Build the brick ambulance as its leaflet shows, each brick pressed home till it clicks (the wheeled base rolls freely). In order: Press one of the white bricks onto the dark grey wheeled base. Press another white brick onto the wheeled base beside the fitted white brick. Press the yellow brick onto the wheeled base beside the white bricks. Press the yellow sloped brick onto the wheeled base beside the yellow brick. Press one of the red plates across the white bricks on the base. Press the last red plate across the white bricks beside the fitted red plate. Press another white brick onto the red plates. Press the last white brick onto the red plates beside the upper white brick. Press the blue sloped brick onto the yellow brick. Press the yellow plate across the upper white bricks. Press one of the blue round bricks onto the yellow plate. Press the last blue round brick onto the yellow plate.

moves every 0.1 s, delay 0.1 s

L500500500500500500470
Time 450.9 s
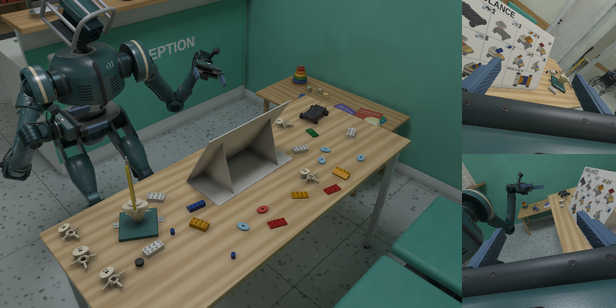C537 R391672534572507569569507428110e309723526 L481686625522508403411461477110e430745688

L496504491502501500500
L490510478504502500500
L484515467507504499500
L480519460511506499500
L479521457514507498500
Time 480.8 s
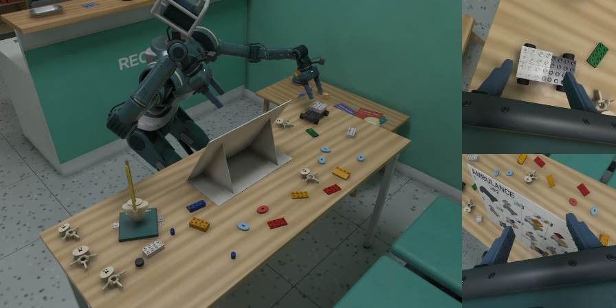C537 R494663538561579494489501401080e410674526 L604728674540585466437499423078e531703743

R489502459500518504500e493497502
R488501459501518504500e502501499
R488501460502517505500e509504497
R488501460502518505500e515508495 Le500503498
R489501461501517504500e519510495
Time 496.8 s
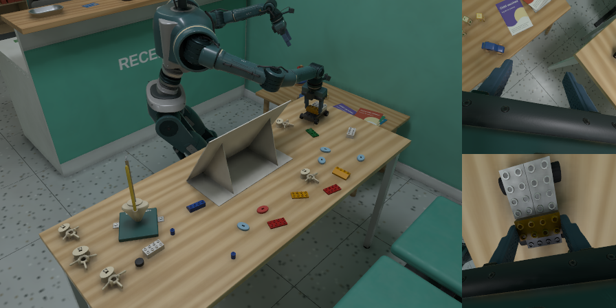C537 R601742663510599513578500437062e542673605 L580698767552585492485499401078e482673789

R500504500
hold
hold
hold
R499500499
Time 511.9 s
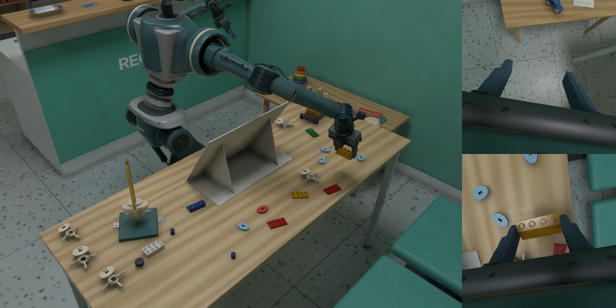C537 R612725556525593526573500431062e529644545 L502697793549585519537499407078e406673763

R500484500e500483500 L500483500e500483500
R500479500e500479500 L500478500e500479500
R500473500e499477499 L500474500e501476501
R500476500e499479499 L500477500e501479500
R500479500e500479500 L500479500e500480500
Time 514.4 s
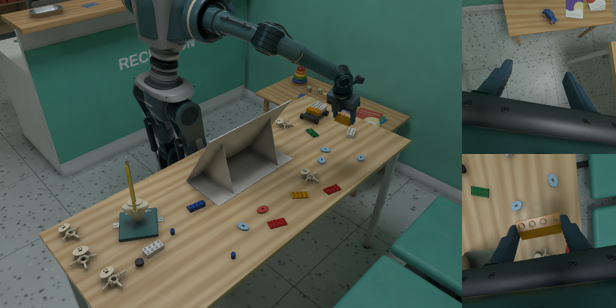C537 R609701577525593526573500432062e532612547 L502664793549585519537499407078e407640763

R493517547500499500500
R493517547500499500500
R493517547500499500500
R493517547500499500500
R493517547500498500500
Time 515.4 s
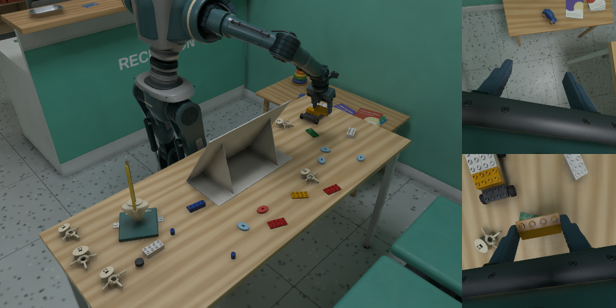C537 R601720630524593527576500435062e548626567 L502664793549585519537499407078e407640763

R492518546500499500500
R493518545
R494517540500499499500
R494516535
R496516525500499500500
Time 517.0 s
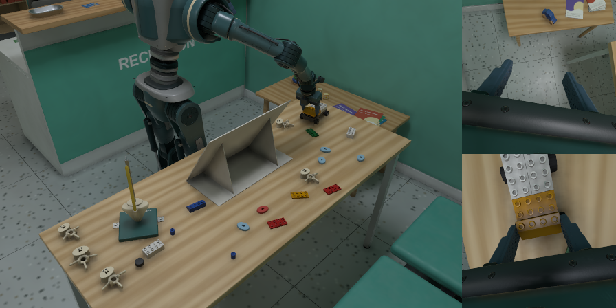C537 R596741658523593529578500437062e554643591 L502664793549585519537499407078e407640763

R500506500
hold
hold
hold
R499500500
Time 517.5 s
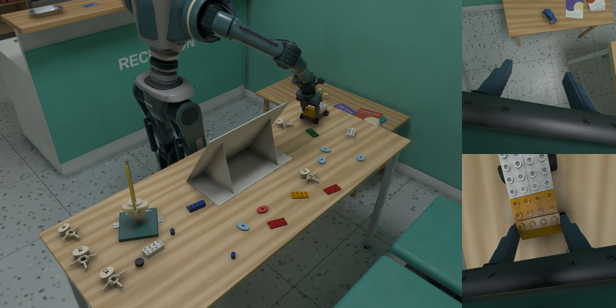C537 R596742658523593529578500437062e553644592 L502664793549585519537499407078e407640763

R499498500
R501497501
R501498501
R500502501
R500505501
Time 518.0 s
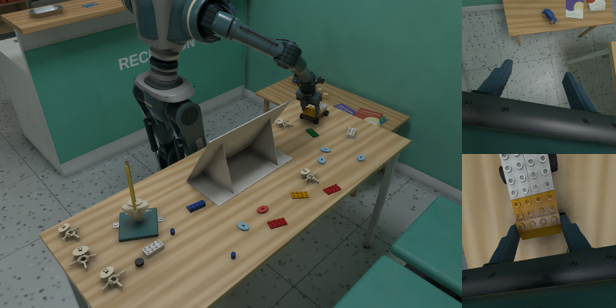C537 R596741658523593529578500437062e554643592 L502664793549585519537499407078e407640763

hold
hold
hold
R500510500499500501500
R500517500
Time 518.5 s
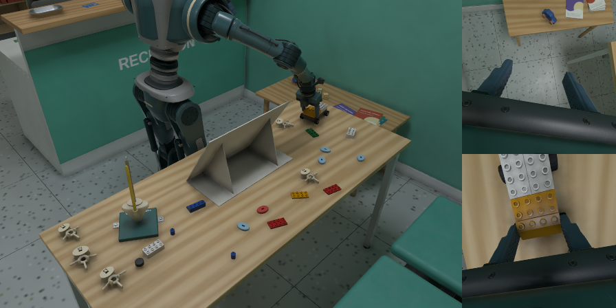C537 R597742659524593529578500437062e553644593 L502664793549585519537499407078e407640763

R498522497499500503500
R497524497499500504500
hold
R494524493
R493524492495500502500
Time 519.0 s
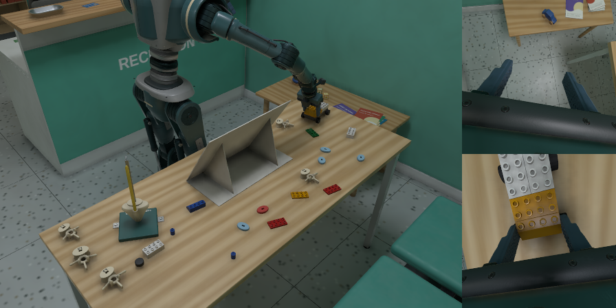C537 R598743661523592532578502437063e553646595 L501664793549585519537499407078e406640763

R493524492493500500500e500505511
hold
hold
hold
R493512492497500503500
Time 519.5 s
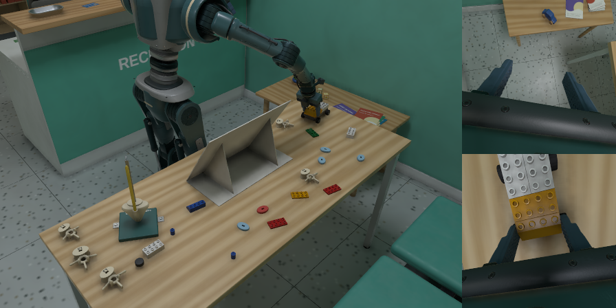C537 R598743661526592529577498437063e554645596 L501664793549585519537499407078e406640763

R493504492498500503500
R496501496499500503500
R498501498
hold
R499502500500500501500
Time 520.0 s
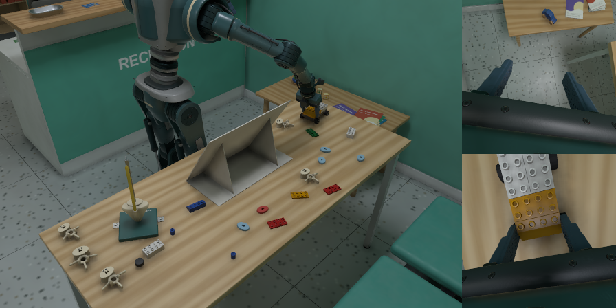C537 R597743659524593528577499437063e554644594 L502664793549585519537499407078e407640763

hold
L500501500
hold
R499501499499500501515
hold
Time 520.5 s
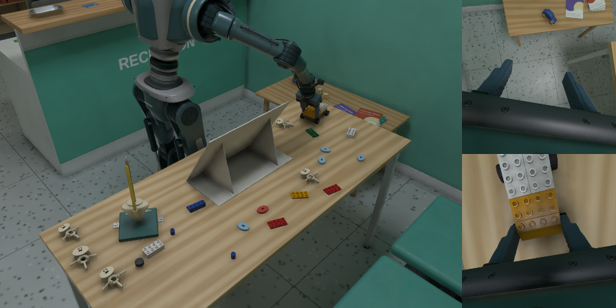C537 R597743659524593528577499437067e554644594 L502664793549585519537499407078e406640763

hold
hold
hold
hold
R500486500500503500500
R501471498500507500500
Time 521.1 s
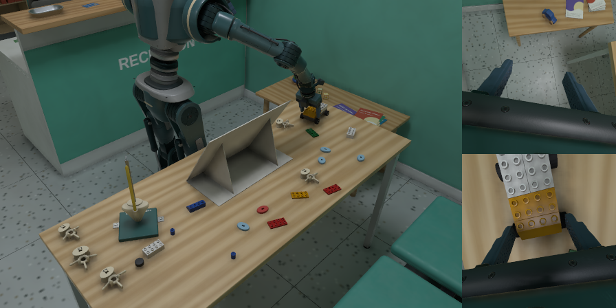C537 R596743659523593528577500436078e554642593 L502664793549585519537499407078e406640763

R505466487500512500503
R508470474500517500500
R511479464500519500500
R512489458500518500500
R513495456500518501500
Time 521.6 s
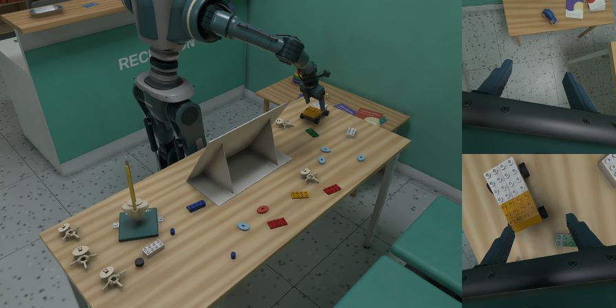C537 R601727646531593520556500417081e553634579 L502664793549585519537499407078e406640763

R514498455500519500500
R513500455500519500500
R512501455500518500500
R511501454500518500500
R510501453500519500500
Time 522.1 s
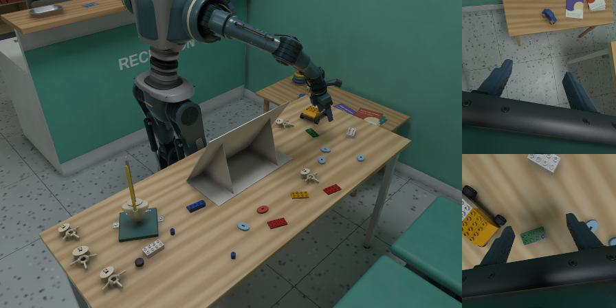C537 R608727621535593509524500403081e549630569 L502664793549585519537499407078e406640763

R508501453500519500500
R505501454500518500500
R502501454499518500500
R499500452499519500500
R496500453500518500500
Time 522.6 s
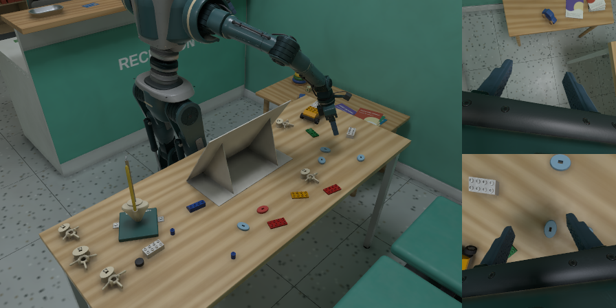C537 R611727595536593495487500401081e545627562 L502664793549585519537499407078e406640763

R494501454500518500500
R492501454500518500500
R489501455500518500500
R487501454499519500500
R486501455500519500500
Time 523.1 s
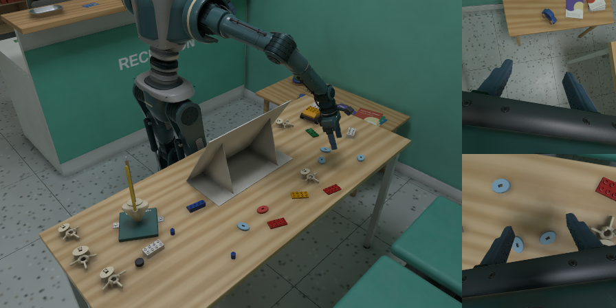C537 R607728569532593483453500411081e541622556 L502664793549585519537499407078e406640763

R486503456500518500500
R486504456500518500500
R486508456500519500500
R488511459500518500500
R491518467499517500500
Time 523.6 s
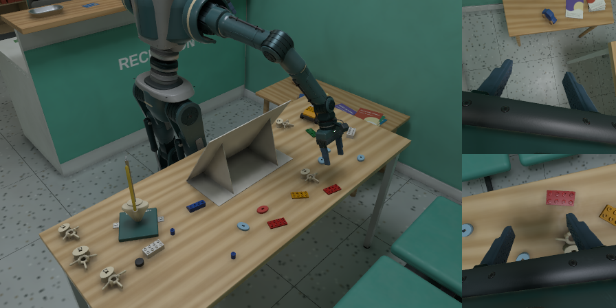C537 R599731544524593473425500434081e539621554 L502664793549585519537499407078e406640763

R495523477499514500500
R498525487500510500500e509521516
R500523494500506500500
R502513499500503500500
hold
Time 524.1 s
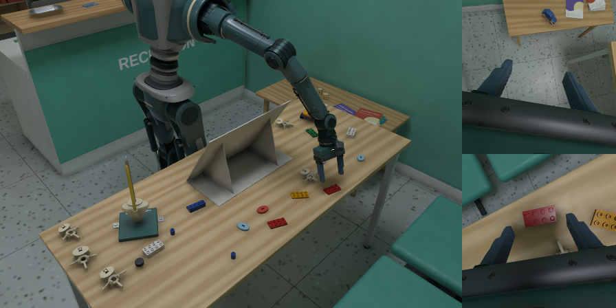C537 R597743535518593468413500451081e543632561 L502664793549585519537499407078e406640763

hold
R500500500
hold
R500502500
R502512497
R505522493
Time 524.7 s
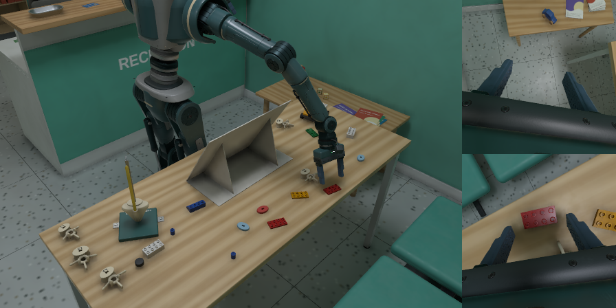C537 R597744534518593468413500451081e543635562 L502664793549585519537499407078e406640763

R505523493
R503517495
R501509497
hold
hold
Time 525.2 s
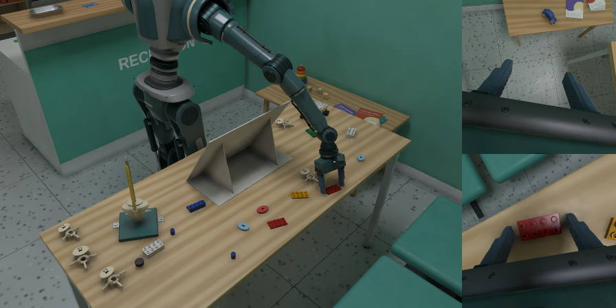C537 R599753532517593468413500451081e542646568 L502664793549585519537499407078e406640763

hold
R500500500500500500460
R500500500500500500460
R500500500500500500460
R500500500500500500460
R500500500500500500490
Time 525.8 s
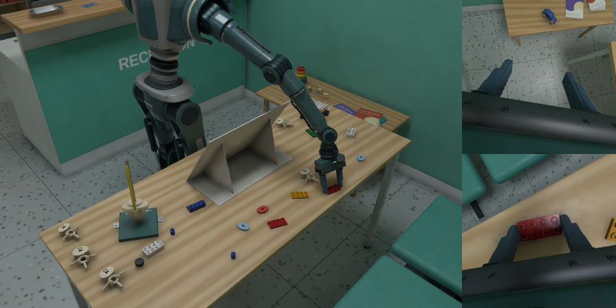C537 R599753532518593468413500451063e542646568 L502664793549585519537499407078e406640763

R500500500500500500490
R500500500500500500490
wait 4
R501484500500497500500
R502468502500493500500
R504460511500488500500
R508462524500483500500
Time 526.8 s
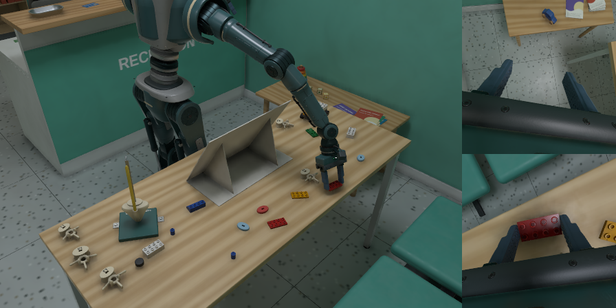C537 R600744533520593469417500445063e543632560 L502664793549585519537499407078e406640763

R513472536500482500500
R516483545501481501500
R518492549500481501500
R518497550500482500500
R517499551500482500500
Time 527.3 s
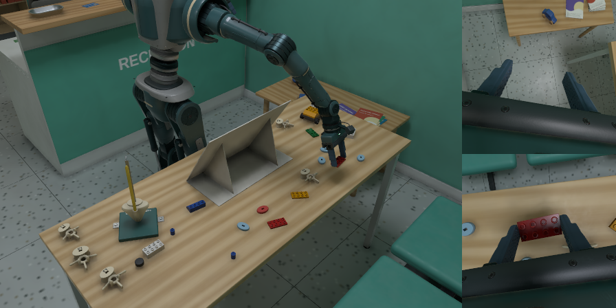C537 R608732556529593478442499419063e543625559 L502664793549585519537499407078e406640763

R518500550500481500500
R517501549500481500500
R517501550501482500500
R515500551501482500500
R513500552500482500500
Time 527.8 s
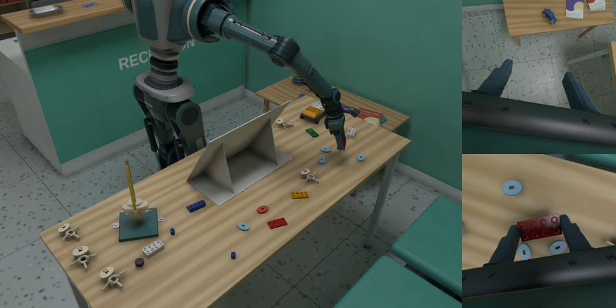C537 R617732584535593491474500403063e548631567 L502664793549585519537499407078e406640763

R510501552500481500500
R507500552500481500500
R504500552500482500500
R502500554501482500500e509505523
R499501553501482500500
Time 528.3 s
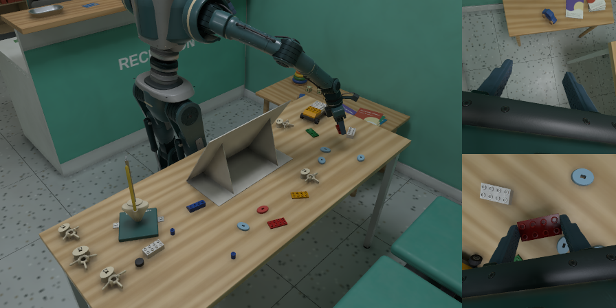C537 R621732613536593503510500401063e553635579 L502664793549585519537499407078e406640763

R496500552500481500500
R494500553500481500500
R492501552500482500500
R492501552500482500500
R492500553500481500500
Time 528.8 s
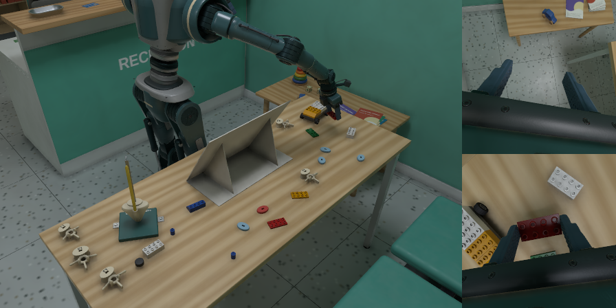C537 R618733642532593516545500411063e555639593 L502664793549585519537499407078e407640763

R491500552500482500500
R491501550500482500500
R492502547501483500500
R493503541501486500500
R494507531500490500500
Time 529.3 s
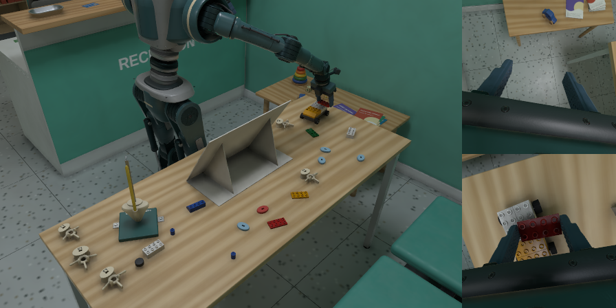C537 R613733670525593526572500431063e555645610 L502664793549585519537499407078e407640763

R496510520500493500500
R498507510
R499502503
hold
hold
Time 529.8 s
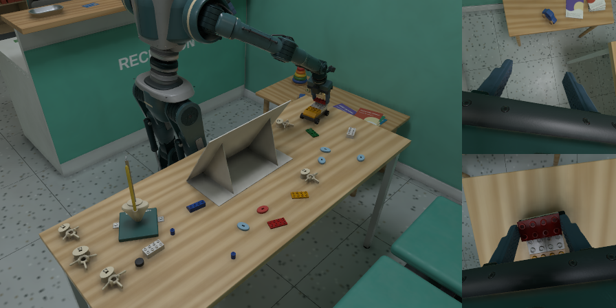C537 R611736678522593528578500437063e553647616 L502664793549585519537499407078e407640763

hold
hold
R502503499
R503505499500499499500
R501507500
R500507500
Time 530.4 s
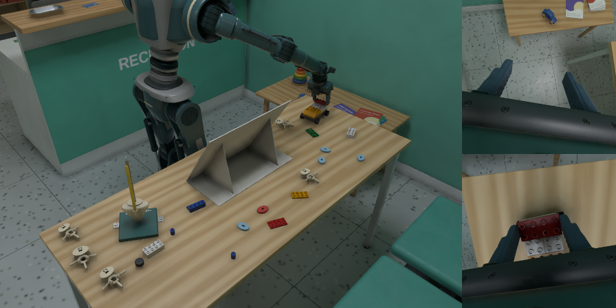C537 R612738678523593528578500438063e552649618 L502664793549585519537499407078e407640763

R500504500
hold
hold
R501510500
R502517500499500501500
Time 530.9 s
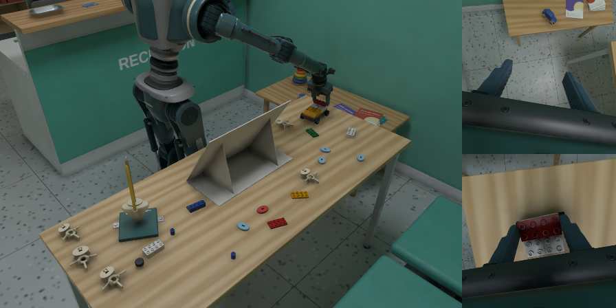C537 R613739679524593530578500438063e551650620 L502664793549585519537499407078e407640763

R501521497498500503500
R497523495498500504500e478515540
R493525491e482512527
hold
R495520492495500499500e499506494
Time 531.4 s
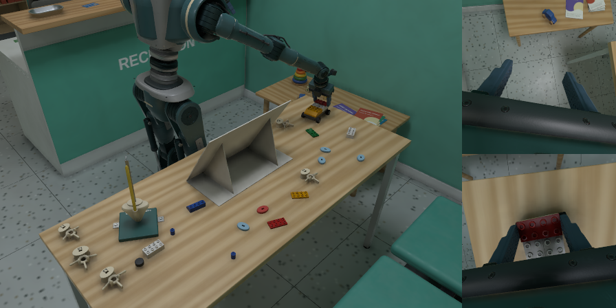C537 R614741680522592531578502438064e545653633 L501664793549585519537499407078e406640763

R494520491493500498500e504504484
Re501504489
hold
R494518492
hold
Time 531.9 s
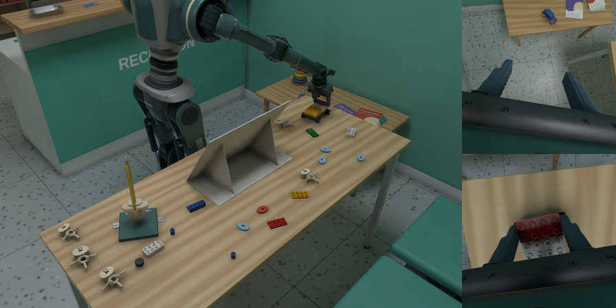C537 R614741680525593528578498438063e548653627 L501664793549585519537499407078e406640763

hold
hold
R495508493498499502500
R495501492499499502500
R497499495500500502500
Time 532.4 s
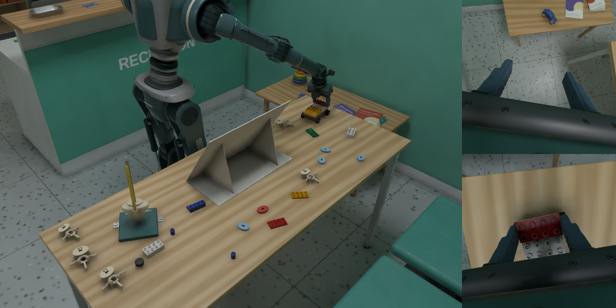C537 R613741678524593528579498438063e550651622 L502665793549585519537499407078e406640763

hold
hold
hold
R500499500
hold
